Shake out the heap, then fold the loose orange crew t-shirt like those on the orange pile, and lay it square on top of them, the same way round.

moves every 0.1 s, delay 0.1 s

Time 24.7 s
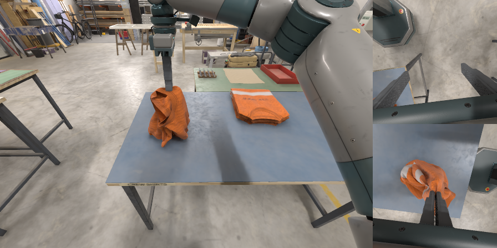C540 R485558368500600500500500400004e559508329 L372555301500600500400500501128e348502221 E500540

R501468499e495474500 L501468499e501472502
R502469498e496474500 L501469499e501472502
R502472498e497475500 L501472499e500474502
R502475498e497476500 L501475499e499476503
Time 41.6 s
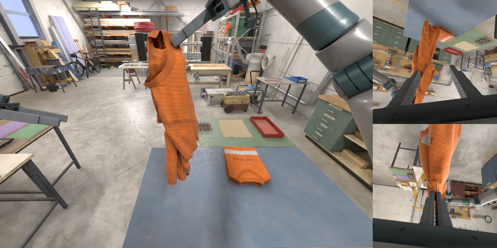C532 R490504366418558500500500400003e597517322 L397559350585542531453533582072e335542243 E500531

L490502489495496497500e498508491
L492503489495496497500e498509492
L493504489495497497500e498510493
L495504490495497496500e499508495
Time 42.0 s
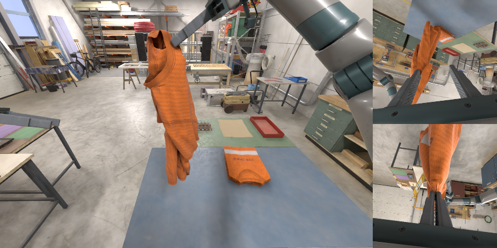C532 R490504366418558500500500400003e597517322 L393560347585541533451540577072e334548239 E500531

L497504490494498496500
L498505491494498496500
L500504491494499496500e499510499
L502505491494499496500e498510501
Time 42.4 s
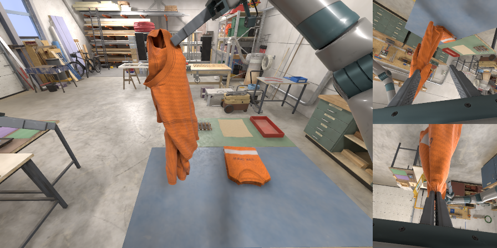C532 R490503366418558500500500400003e597516322 L391561345586539533451548573072e334553238 E500531

L505506492494500496500e500510500
L507506492495500496500e500511504
Re497501502 L508506493495501496500e500515505
L510505494495501497500e500518508
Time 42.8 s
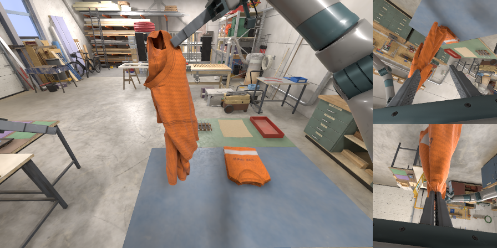C532 R490504366418558500500500400003e597517322 L393564343588536530454556569072e334557239 E500531

L511504495495502497500e501519510
L512503498495502497500e501520514
L511501501497503497500e502519517
L509498505499503497500e503520520
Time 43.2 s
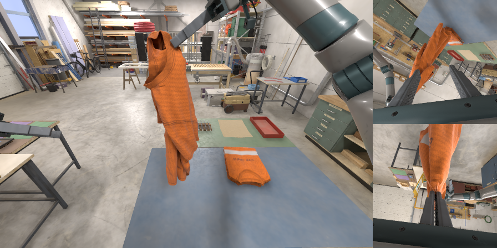C532 R490504366418558500500500400003e597517322 L396567343590534526457562566072e334561242 E500531

L507494510502503497500e505522526
L504491516505504496500e506520529
L502487521509504496500e508521534
L500483527513504495500e510520539
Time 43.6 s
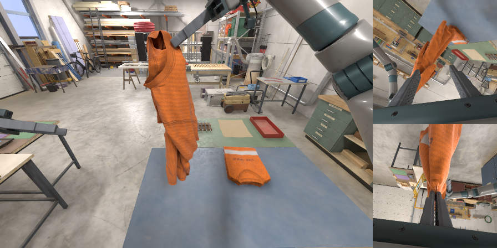C532 R490504366418558500500500400003e597517322 L397565347593530523463562570072e336568251 E500531

L499479532516504495500e512516543
L498476535519505495500e515512547
L499472536521505495500e518510550
L501471537522505495500e520505550
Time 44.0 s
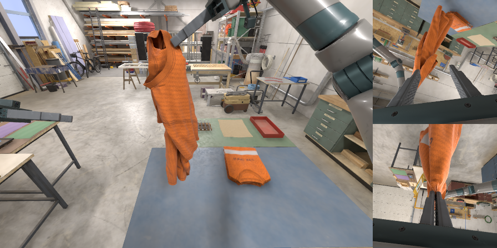C532 R490504366418558500500500400003e597517322 L396557359596519522471548583072e340572266 E500531

L504470536521504495500e522503550
L507470534521504495500e523497552
L511470532519505496500e526493550
L516471530518506496500e528488549
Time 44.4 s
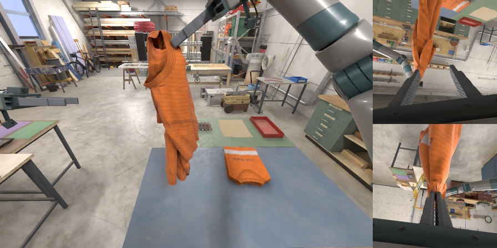C532 R490504366418558500500500400003e597517322 L397547372598508519480526594072e348572283 E500531

L522473528515506497500e530485549
L527476525513507498500e532482547
L531479522510508499500e535480547
L534481518508509500500e536478542
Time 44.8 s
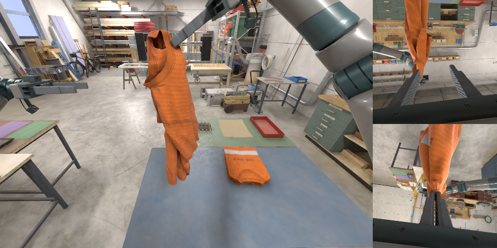C532 R490504366418558500500500400003e597517322 L404538383599501511489509599072e359566299 E500531

L536483515506509501500e537476541
L537485511504509502500e536475537
L537487508502509502500e537474534
L536487505502509503500e536472529
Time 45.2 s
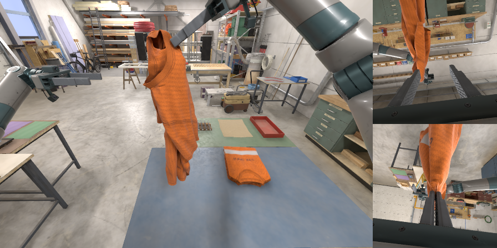C532 R490504366418558500500500400003e597517322 L416533389600502499501502600072e370558311 E500531

L535488503501508503500
L533488501501508504500
L531489500501507504500
L529488498501507505500
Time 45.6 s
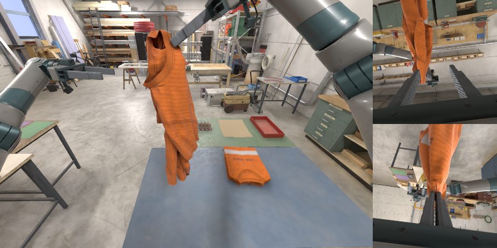C532 R490504366418558500500500400003e597517322 L428529391599506489511501599072e381549319 E500531

L527488496501506504500e531474517
L525488495501505504500
L522490495501505504500
L520490494501504504500
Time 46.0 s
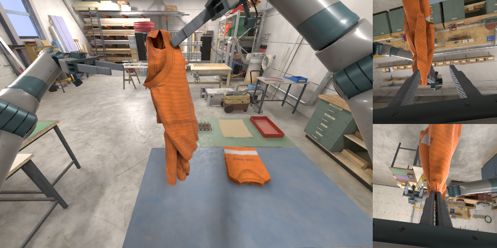C532 R490504366418558500500500400003e597517322 L436525391598511482519500598072e389542323 E500531

L519491494501504504500
L516492493501503503500
L514492493501503502500
L511494493501502502500
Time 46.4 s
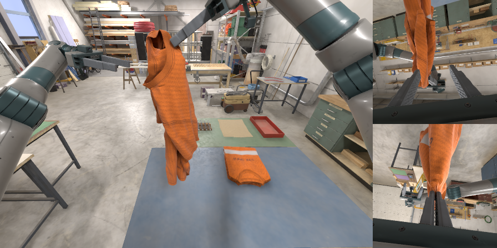C532 R490504366418558500500500400003e597517322 L442522390596515477523500597072e396537325 E500531

L510495493501502502500
L507496494
L506497494
hold
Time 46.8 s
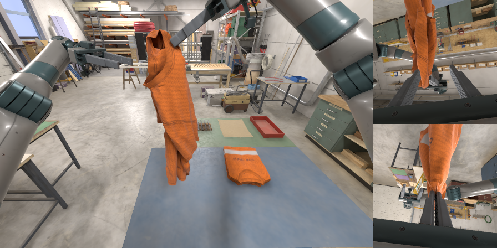C532 R490504366418558500500500400003e597517322 L445520389595517475525500597072e399534326 E500531

hold
hold
hold
hold
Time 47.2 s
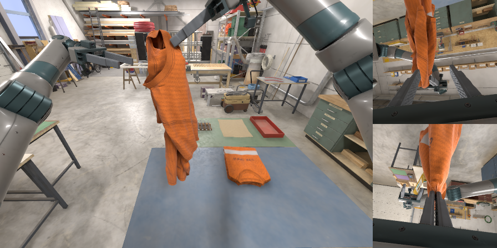C532 R490504366418558500500500400003e597517322 L445520389595517475525500597072e398535326 E500531

R503499493500498500500 L506501488500501500491
R504499488500496500500 L510501481
R504499484500495500500 L511502474500502500500
R504498482500494500500 L512501470500502500500
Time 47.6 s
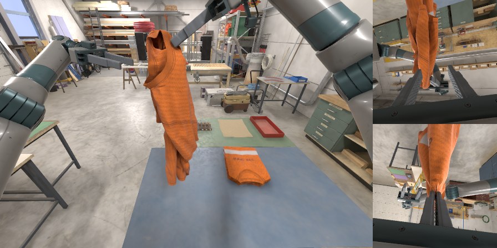C532 R491504363418558497504500400003e597517321 L447521385595517474527500596063e389541323 E500531

R505498480500493500500 L514501468500503500500e479524491
R507499479500493501500 L516500468500503500500e485526493
R508499479500492501500 L516501468500503500500e489527495
R508499479500492501500 L516501468500503500497
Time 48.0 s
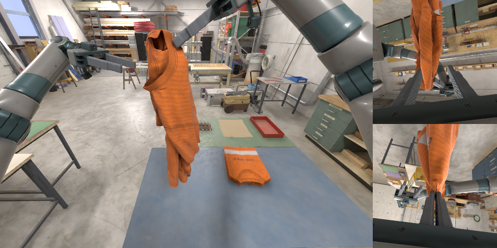C532 R493504357419557490512500401003e599519322 L452522374594518471530500595063e381550319 E500531

R507499479500492500500e502502500 L516501468500503500500
R506499479500493500500 L515501468500503499500e492520496
R507498479500493500500 L515500467500503499500e496520497
R507499479500493500500 L515501468500503500500e498520498
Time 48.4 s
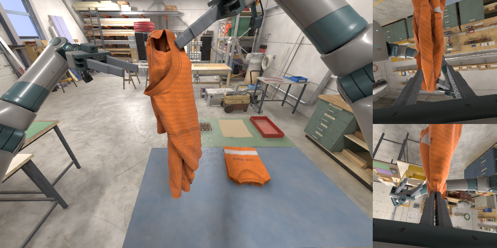C532 R495504350420557483521500402003e601519321 L457522364593517468533500594060e377558316 E500531

R507499479500493500500 L515501468500503500500e498518498
R507499479500493500500 L515501469500503500500
R508499479500492500500 L515502469500503500497
R507499479500492500500 L515501468500503500500e501515500
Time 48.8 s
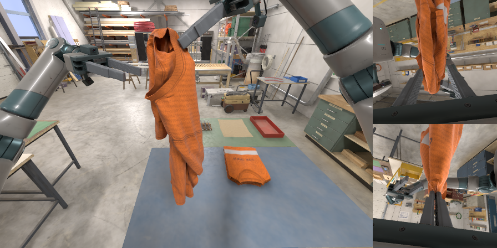C532 R497503343422557476529500404003e602520321 L463523353592518465536500593057e374563315 E500531

R506499481500493500500 L514501471500503499500e504519501
R504499487 L509500481e506514503
L505500491
hold
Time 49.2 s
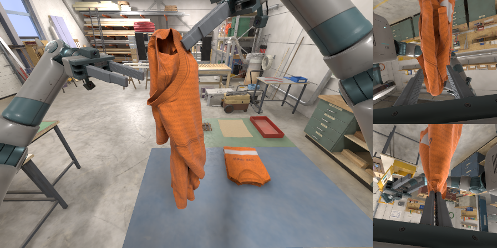C532 R498504339423558472534500406003e603521321 L466524346591517462538500592057e375568315 E500531

hold
hold
hold
hold
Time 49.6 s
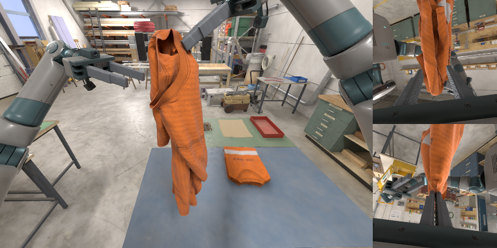C532 R498504338423558472535500406003e603521321 L466524346591517462538500592057e375568314 E500531

hold
hold
hold
hold
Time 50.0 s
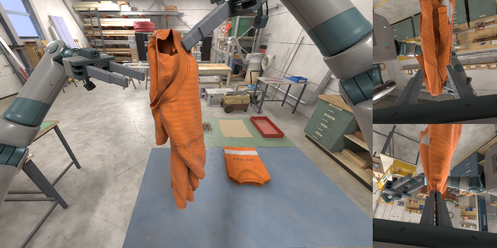C532 R498504338423558472535500406003e602521321 L466524346591517462538500592057e375568314 E500531

L500499498
R501499497
hold
hold
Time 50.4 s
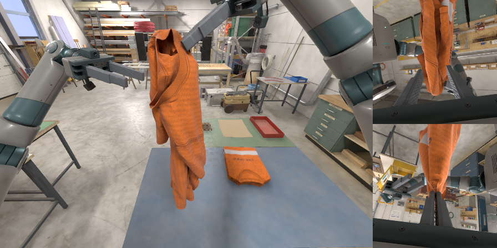C532 R498504338423558472535500406003e603521321 L466524346591517462538500592057e375568314 E500531

hold
hold
hold
hold
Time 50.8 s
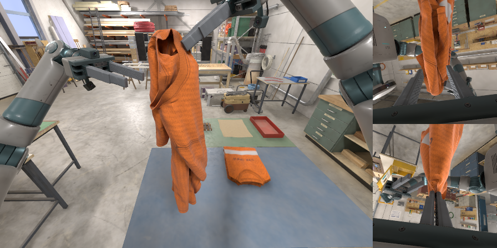C532 R498504338423558472535500406003e603521321 L466524346591517462538500592057e375568314 E500531

hold
hold
hold
hold
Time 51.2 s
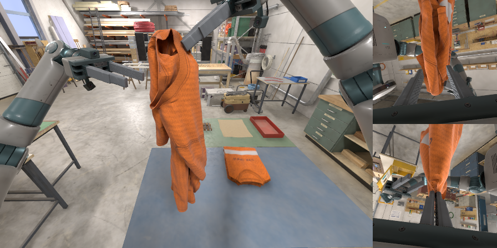C532 R498504338423558472535500406003e603521321 L466524346591517462538500592057e375568314 E500531

hold
hold
hold
L502499497500500501512
L510501490
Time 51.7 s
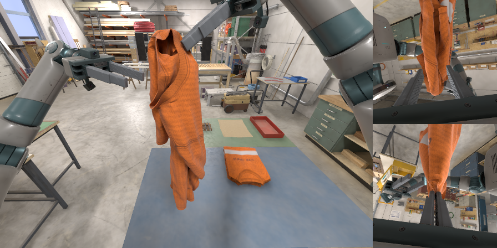C532 R498504338423558472535500406003e603521321 L466524346591517462538500592057e375568314 E500531

L519503483
L526504480
L528504483
L528504486
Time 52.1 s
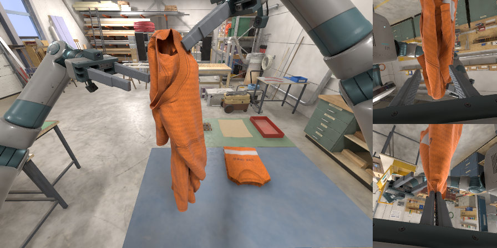C532 R498504338423558472535500406003e603521321 L472525341591518462538500592069e375570315 E500531

L528504488e508506505
L527504487e507503505
L525504488
L517502491
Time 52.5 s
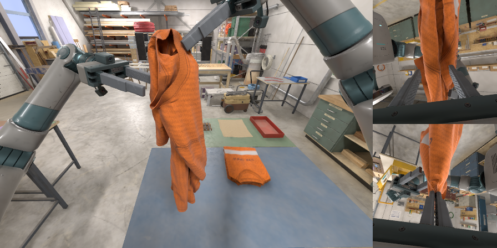C532 R498504338423558472535500406003e602521321 L482527337591518462539500592069e377571316 E500531

L509500494
hold
hold
hold
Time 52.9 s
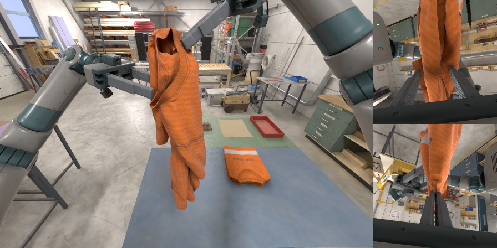C532 R498503338423558472535500406003e602521321 L485527335591518462538500592069e378571317 E500531

L500499499500500499486
hold
hold
L501499498
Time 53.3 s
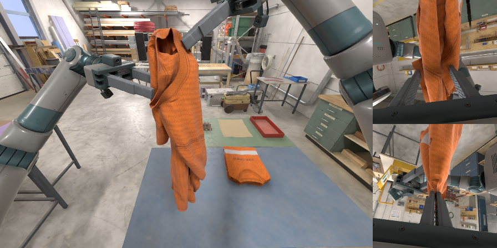C532 R498504338423558472535500406003e602521321 L485527336591517462538500592069e378572316 E500531

hold
hold
hold
hold
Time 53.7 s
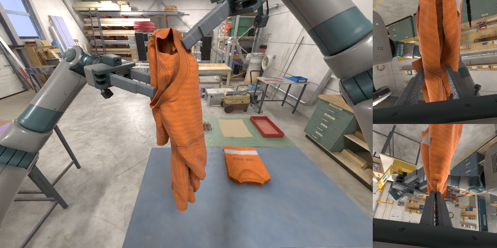C532 R498504338423558472535500406003e602521321 L485527336591517462538500592055e378572317 E500531

L501500498500500501490
L501500498500500501490
L501499498500500500496
hold
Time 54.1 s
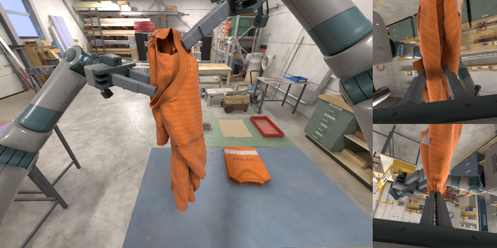C532 R498504338423558472535500406003e602521321 L485527336591517462538500592041e378572317 E500531

hold
hold
L500499498500500500490
L500499498500500500490
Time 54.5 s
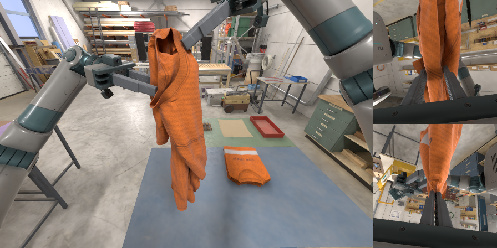C532 R498504338423558472535500406003e602521321 L485527336591517462538500592031e378572317 E500531

L500499498500500500497
hold
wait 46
L501499498501500500490
L501499498501500500490
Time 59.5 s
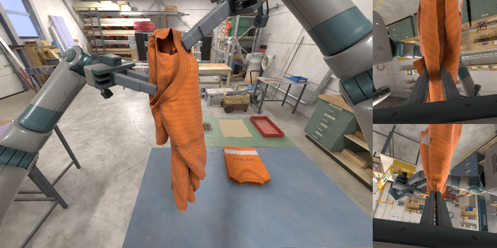C532 R498504338423558472535500406003e602521321 L485527335591517462538500592027e378572316 E500531

L501499498500500500496
hold
hold
hold
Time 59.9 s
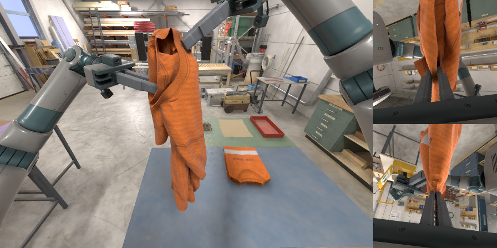C532 R498504338423558472535500406003e602521321 L485527335591517462538500592014e378572316 E500531

L501500499500500500493
L501499499500500500493
L501499498500500500495
hold
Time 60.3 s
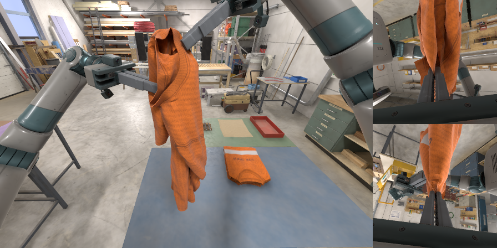C532 R498504338423558472535500406003e602521321 L485527336591517462538500592003e378572317 E500531

hold
hold
hold
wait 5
R501499498500500500525
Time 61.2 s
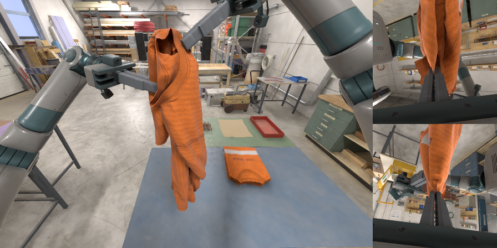C532 R498504338423558472535500406003e602521321 L485527335591517462538500592003e378572316 E500531

hold
hold
hold
R500499498500500500529
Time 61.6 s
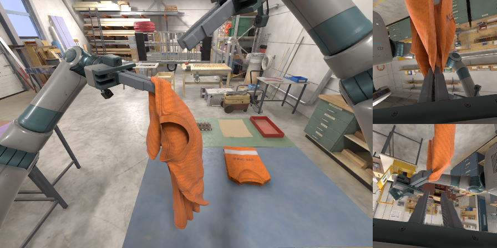C532 R498503338423558472535500406028e602521321 L485527335591517462538500592003e378572317 E500531

hold
hold
hold
R506496500 L500497499501499502500
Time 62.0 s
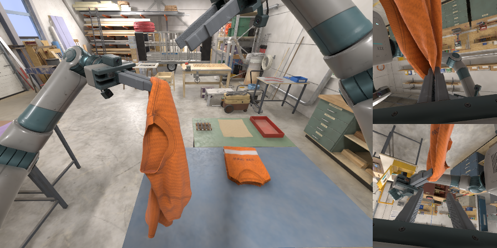C532 R498503338423558472535500406057e602521321 L485527335591517462538500592003e378572317 E500531

R514490503 L498493500502498504500
R522484506500500500505 L496490501502496506500
R525481507 L496488501503495506500
R526481507 L496487501503495507500
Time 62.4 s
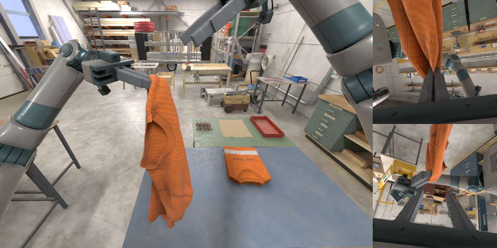C532 R503500340423557472535500406062e603519320 L484525336591522465536500593003e377566316 E500531

R525481507e500489495 L496487502503495507500
R526490505500501501500 L495486502502495508500
R526506502500503502500 L494483502502493510500
R527522500499506504500 L494481501502492511500
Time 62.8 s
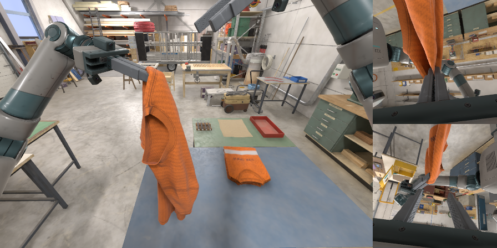C532 R512495343423557472534500406062e607518318 L482521337591532471530501595003e376557316 E500531

R528529498499507505500 L494479502502492512500
R528530497499507505500e541534487 L494479502502492512500e501459496
R527530497499507505500e539532484 L493478502502491513500e502458496
R526531498499507504500 L492479501502491513500e504460496
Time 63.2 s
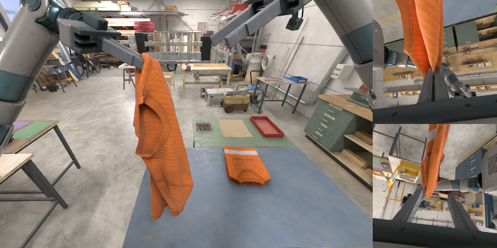C532 R521505343417552478526501403062e622530313 L479514339587545481520502598003e375543314 E500531

R526531498499506504500 L491478501502491513500e507461496
R526531498499506504500 L491479501502492512500
R526530498499507505500 L491478502502491512500
R526530498499507505500 L491479502502491512500
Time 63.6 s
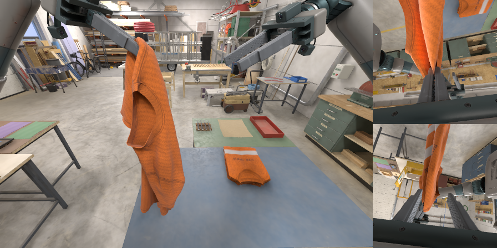C532 R530517343413547485517501402062e635542305 L476507340580559491510502599003e378529313 E500531

R527530498499507504500 L491478502503491513500
R522525498499505503500 L492482500502493511500
R512514498
L497496499
